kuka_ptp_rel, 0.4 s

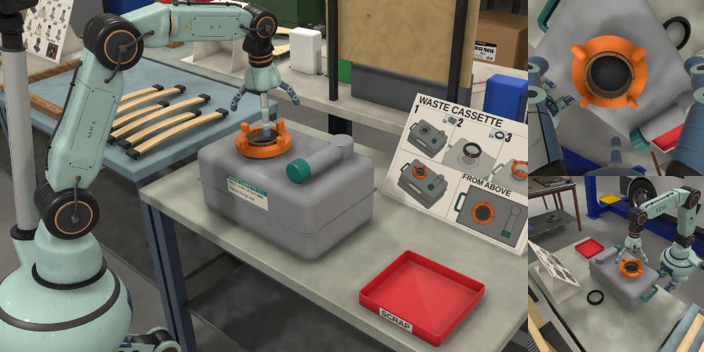R joints -1 11 79 4 75 60, 502 26 1047, 5 8 -100, 51 -86 -4, 142, tips 0 -95 138, 83 48 138, -83 48 138. Torso joints 154. Base. Camera -166 -1152 1670, 41 75 -51, 85 -52 -7

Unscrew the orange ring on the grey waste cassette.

PTP_REL {A1 -2.05, A2 1.70, A3 -2.10, A4 -3.15, A5 2.64, A6 2.73}
